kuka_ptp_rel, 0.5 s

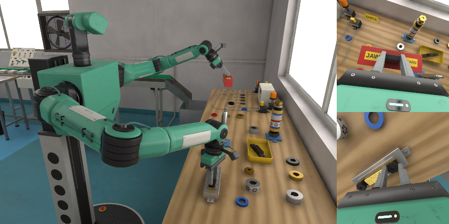R joints 86 30 -98 85 -93 80 81, 656 -142 890, 1 0 -100, -42 -91 0, 27. L joints 84 74 -62 94 71 -72 -154, 675 546 1166, 68 8 -73, 11 -99 0, 35. Torso joints 630. Base. Camera 694 -945 1467, -24 91 -35, 97 25 -1

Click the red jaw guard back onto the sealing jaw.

R: PTP_REL {A1 -0.76, A2 0.12, A3 1.09, A4 0.15, A5 -0.97, A6 0.67, A7 40.99}
R: GRIP(0.3)
L: PTP_REL {A1 0.03, A2 -0.10, A3 -0.01, A4 -0.01, A5 -0.08, A6 -0.07, A7 0.06}
L: GRIP(25.1)
